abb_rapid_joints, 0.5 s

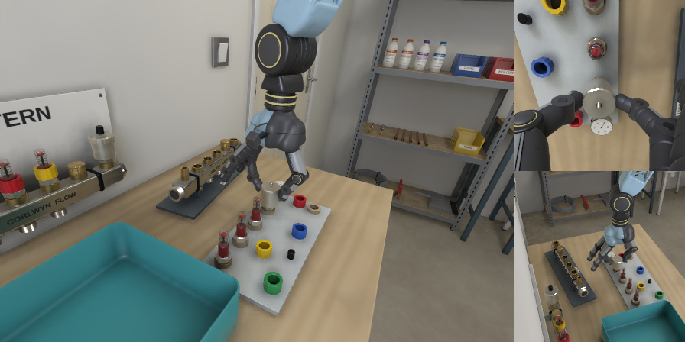R joints 3 39 -4 114 5 27 -13, 651 -68 76, 0 -1 -100, 100 4 0, 39, tips 0 -33 176, 30 106 171, 0 30 177, -30 108 169. Torso joints 622. Camera 383 385 378, 50 -74 -45, -80 -59 7
MoveAbsJ [3.0,38.9,-4.1,114.3,5.0,26.8,-13.1], vmax, fine, tool0;
g_MoveTo 39.3;
Set_thumb [0.0,-32.7,175.5];
Set_index [30.3,105.9,170.9];
Set_middle [0.0,29.9,177.4];
Set_ring [-30.3,108.4,169.4];
Set_torso [622.5];

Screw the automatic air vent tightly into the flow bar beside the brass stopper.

MoveAbsJ [9.3,37.1,2.2,109.8,-3.0,33.0,-32.3], vmax, fine, tool0;
g_MoveTo 24.8;
Set_thumb [0.0,-18.2,171.2];
Set_index [30.3,97.5,175.4];
Set_middle [0.0,8.5,170.8];
Set_ring [-30.3,96.9,175.4];
